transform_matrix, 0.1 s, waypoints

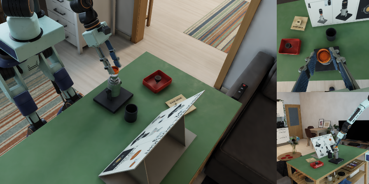R 484 105 968, 52 8 -85, 15 -99 0, 41. Base. Camera 1016 -513 1670, -37 58 -72, 79 61 9
matrix: 0.841 0.154 0.519 0.484 0.131 -0.988 0.082 0.105 0.526 -0.001 -0.851 0.968; gripper: 0.041
base: 0.000 0.000 0.000

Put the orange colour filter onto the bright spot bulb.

matrix: 0.841 0.148 0.520 0.484 0.128 -0.989 0.075 0.105 0.526 0.003 -0.851 0.956; gripper: 0.032
